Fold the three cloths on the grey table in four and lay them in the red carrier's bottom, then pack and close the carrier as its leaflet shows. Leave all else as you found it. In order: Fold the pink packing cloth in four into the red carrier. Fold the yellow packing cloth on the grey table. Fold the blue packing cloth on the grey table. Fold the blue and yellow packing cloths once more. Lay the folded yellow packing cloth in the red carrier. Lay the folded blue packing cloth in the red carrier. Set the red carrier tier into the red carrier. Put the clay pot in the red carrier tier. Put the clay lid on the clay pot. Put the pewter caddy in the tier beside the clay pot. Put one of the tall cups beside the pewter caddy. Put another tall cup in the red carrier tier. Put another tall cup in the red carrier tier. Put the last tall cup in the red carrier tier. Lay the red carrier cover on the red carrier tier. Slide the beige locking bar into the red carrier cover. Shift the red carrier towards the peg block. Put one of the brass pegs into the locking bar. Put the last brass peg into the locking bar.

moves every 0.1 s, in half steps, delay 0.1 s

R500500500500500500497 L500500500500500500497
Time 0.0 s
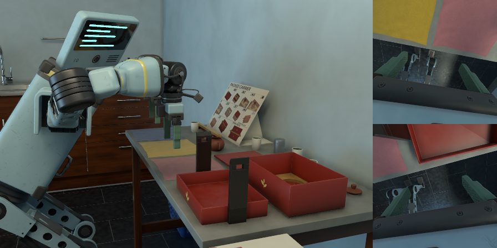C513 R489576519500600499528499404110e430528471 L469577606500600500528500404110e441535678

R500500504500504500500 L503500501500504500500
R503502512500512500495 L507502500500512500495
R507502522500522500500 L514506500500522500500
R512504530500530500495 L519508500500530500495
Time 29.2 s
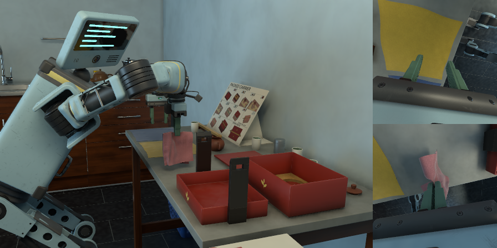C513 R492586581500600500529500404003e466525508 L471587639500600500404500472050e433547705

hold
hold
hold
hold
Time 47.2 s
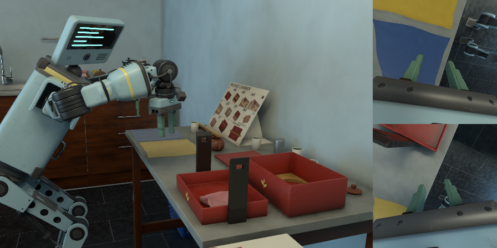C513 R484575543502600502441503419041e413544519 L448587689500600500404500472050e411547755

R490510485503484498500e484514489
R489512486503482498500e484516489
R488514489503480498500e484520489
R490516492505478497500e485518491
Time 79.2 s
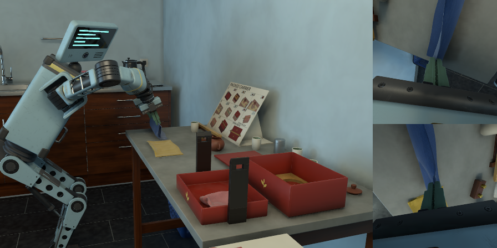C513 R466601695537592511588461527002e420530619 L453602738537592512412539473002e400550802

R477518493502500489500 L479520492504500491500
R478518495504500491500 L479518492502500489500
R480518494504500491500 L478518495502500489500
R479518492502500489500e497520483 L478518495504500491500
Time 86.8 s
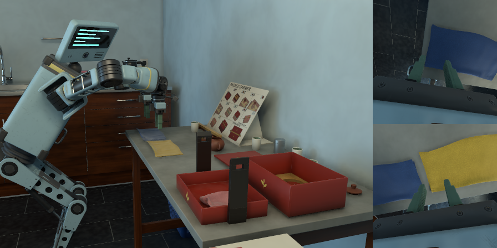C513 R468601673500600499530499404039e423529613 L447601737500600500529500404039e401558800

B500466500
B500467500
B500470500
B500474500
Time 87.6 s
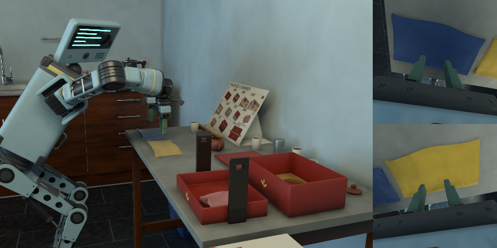C513 R475601650499600500530500404039e430529590 L454601714500600500529500404039e408558777

hold
hold
hold
hold
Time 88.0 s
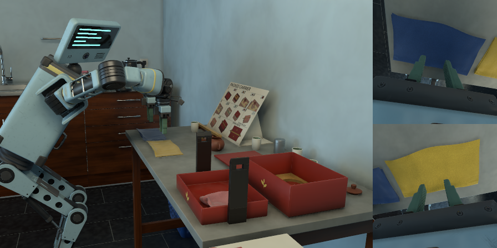C513 R475601651500600499530500404039e430529589 L453601715500600500529500404039e408558777

R500510500 L502510499
R503522501 L502522499
R504536500 L502536496
R504544500 L506544494
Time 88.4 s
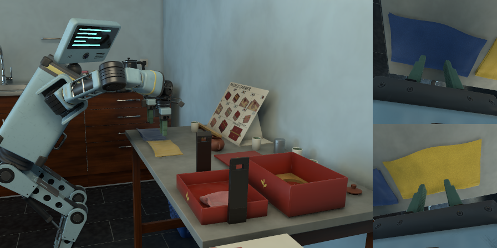C513 R475604651500600499530500404039e431530589 L454604714500600500529500404039e408559776

R503546498 L506546494
R503542498 L505542497
R504536500 L503536498
R503530501 L501530497
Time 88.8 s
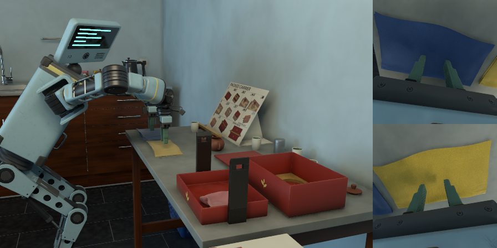C513 R476613651499600499530500404039e433533590 L455613713500600500529500404039e409565775

R500526500 L501524497
R500520500 L500520500
R500516500 L500516500
R500510500 L500510500
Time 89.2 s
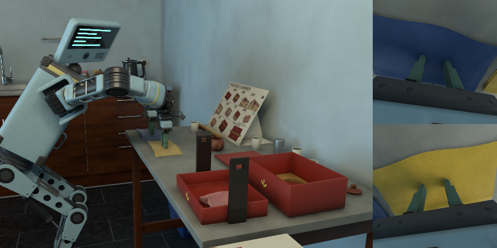C513 R476619651499600500530500404039e434535591 L455619713500600500529500404039e409568775

R500506500 L500506500
R500504500500500500497 L500506500500500500497
hold
L500504500500500500490
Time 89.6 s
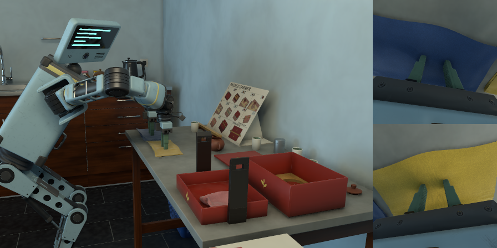C513 R476619651500600500529500404036e434536592 L455619713500600500529500404036e409568775

hold
L500504500500500500510
hold
R500504500500500500503
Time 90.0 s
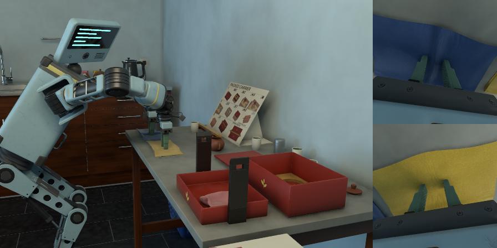C513 R476619651500600500529500404036e434536592 L455619713500600500529500404038e408568775

hold
hold
R500504500500500500492 L501504502501500502493
hold
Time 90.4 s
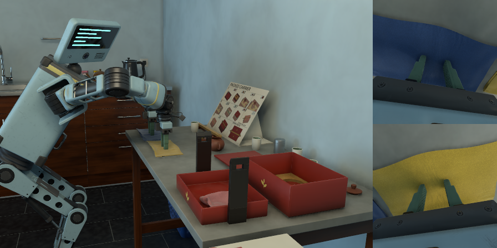C513 R476619651500600500529500404039e434536591 L455619713500600500529500404038e408568775

hold
hold
R501504497500500500496 L500504500500500500495
hold
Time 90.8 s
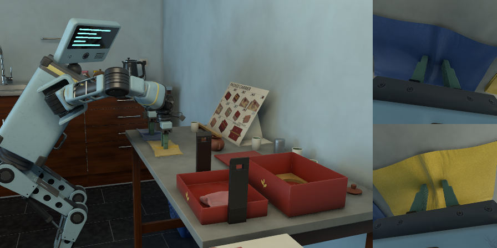C513 R476619651500600500529500404027e434536591 L455619713500600500529500404027e409568775

hold
R500504500499500503493 L500504500500500500494
hold
hold
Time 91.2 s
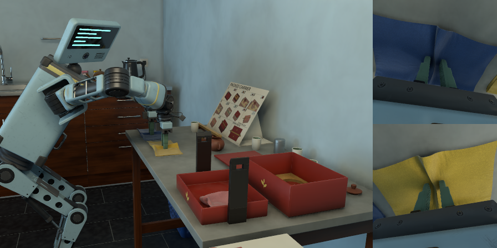C513 R476619651499600500529500404021e434536591 L455619713500600500529500404021e409568775

hold
R500504500500500500495 L500504500501500502494
hold
hold
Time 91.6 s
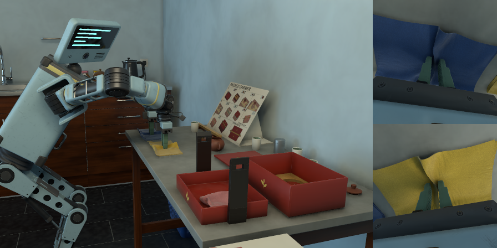C513 R476619651499600500529500404016e435536592 L455619713500600500529500404015e409568775

hold
R500504500500500500494 L501504502500500500495
hold
hold
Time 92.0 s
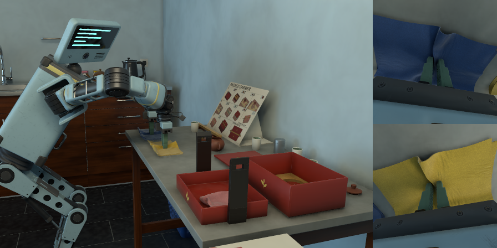C513 R476619651500600500529500404010e434536592 L455619713500600500529500404010e409568775

hold
R500504500500500500497 L500504500500498500497
hold
R500504500500500500504
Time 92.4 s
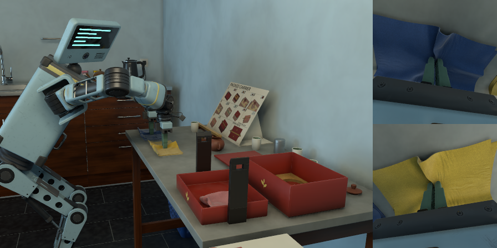C513 R476619651500600500529500404004e434536592 L455619713500600500530500405005e409568775

hold
R500504500500500500495 L499504503500502500495
hold
L500504500
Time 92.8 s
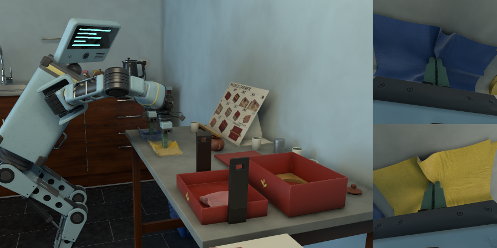C513 R476619651500600500529500404002e434536592 L455619713500600500529500404002e408568775

hold
hold
hold
R500504500501498502510 L500504500501500502510
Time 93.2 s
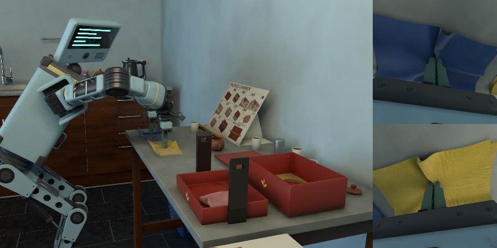C513 R476619651500600499529499404002e434536592 L455619713500600500529500404002e408568775

R500504500501498502507 L500504500501500502507
R499504498500500500500
R499504498500502500497
L500504500500500500497
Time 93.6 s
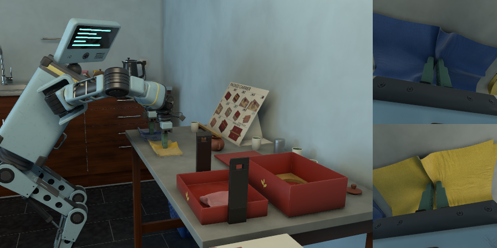C513 R476619651500600500530500405003e434536591 L455619713500600500529500404008e409568775

R500504500498500501506
L501504502500498500506
hold
hold
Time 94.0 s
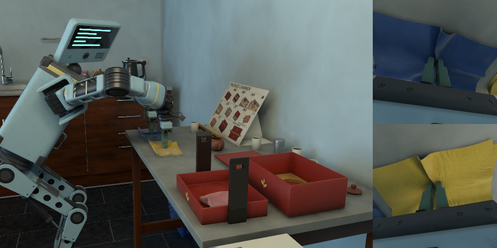C513 R476619651500600499530499404008e435536592 L455619713500600500530500405006e409568775

hold
R500504500500500500507 L500504500500500500509
hold
hold
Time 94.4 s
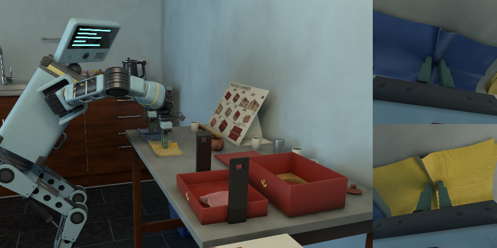C513 R476619651500600499530499404015e434536592 L455619713500600500530500405015e409568775

hold
R500504500501500502508 L500504500499502503507
hold
R502504499500500500500 L500504500500500500500
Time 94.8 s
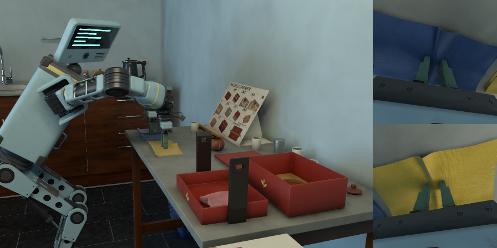C513 R476619651499600500530500404023e434536592 L455619713500600500529500404022e409569775

hold
R500504500500500500508 L500504500500500500508
hold
hold
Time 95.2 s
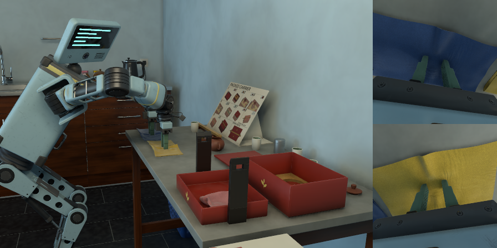C513 R476619651500600500530500404030e434536592 L455619713500600500529500404030e408569775

hold
R500504500500500500508 L500504500500500500508
Le502494499
hold
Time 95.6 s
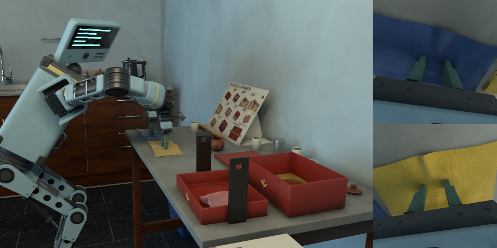C513 R476619651500600500530500404038e434536591 L455619713500600500529500404037e409568775

hold
hold
hold
R500494500500500500503 L501494502501500502503
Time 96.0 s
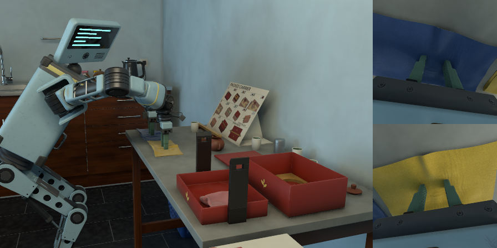C513 R476619651500600500530500404038e434536591 L455619713500600500529500404037e409568775

R500484500500500500524 L501486502501500502525
R500484500 L500486500
R499490498 L497492499
hold
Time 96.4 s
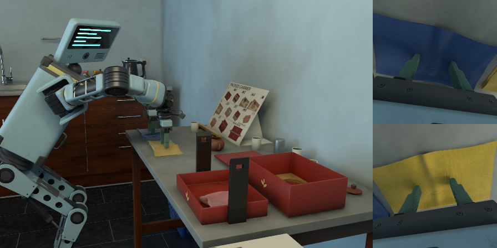C513 R476617651500600500530500404062e434535591 L455617713500600500529500404062e409567775

hold
hold
R501506502 L501506502
R501512502 L501510502
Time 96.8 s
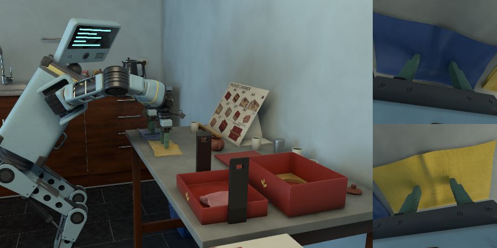C513 R476616651500600500530500404062e434535591 L455617713500600500529500404062e409566775

R501516502 L503514501
R501514502 L502514499
R500508500
hold
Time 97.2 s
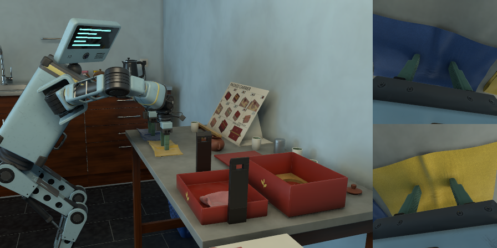C513 R476619651500600500530500404062e434536592 L455619713500600500529500404062e409568775

L500504500
R500504500
R500504500498500501493 L500504500500500500492
hold
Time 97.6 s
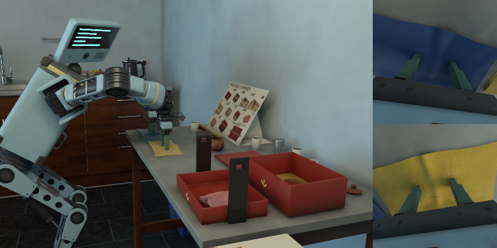C513 R476619651500600500530500404061e434536592 L455619713500600500529500404062e409568775

hold
hold
R502504499500500500494 L501504502500500500494
hold
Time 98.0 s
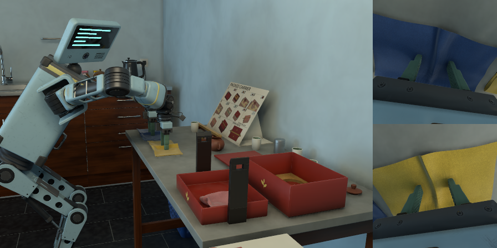C513 R476619651500600499530499404049e435536592 L455619713500600500529500404049e409568775

hold
hold
R500504500500500500493 L500504500500500500494
hold
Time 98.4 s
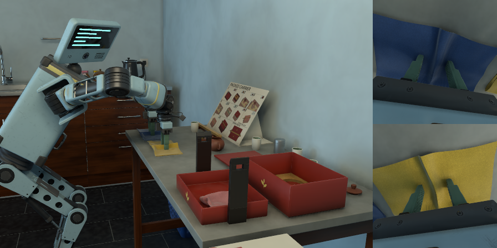C513 R476619651500600500530500404042e435536592 L455619713500600500529500404043e409568775

hold
hold
R502504499500500500494 L500504500501500502493
hold
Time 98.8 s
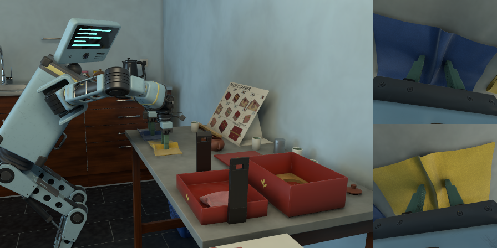C513 R476619651500600500530500404036e435536592 L455619713500600500529500404036e409568775

hold
hold
R500504500500500500494 L501504502500500500494
hold
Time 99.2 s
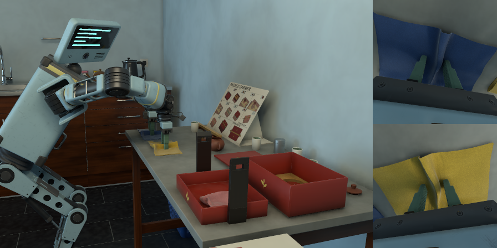C513 R476619651500600500530500404031e435536592 L455619713500600500529500404030e409568775

hold
R499504498498500501493 L500504500500500500494
hold
hold
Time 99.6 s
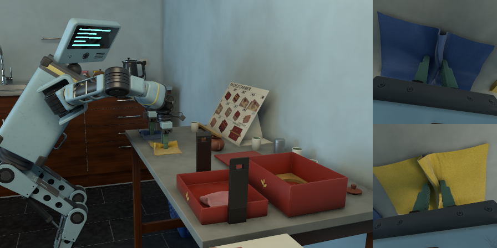C513 R476619651500600499530499405024e435536592 L455619713500600500529500404024e409568775

hold
R500504500500500500494 L501504502500500500493
hold
hold
